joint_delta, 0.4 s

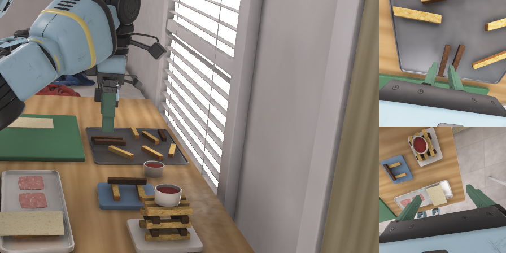R joints 155 56 -90 101 -63 114 -128, 434 -316 278, 0 0 -100, -1 -100 0, 110. L joints 129 68 -96 109 95 -92 41, 473 370 52, 0 0 -100, 1 -100 0, 27. Torso joints 374. Base. Camera 378 -1410 589, 18 94 -28, 98 -16 10

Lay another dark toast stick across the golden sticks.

L468499492505473534496500 B500500500
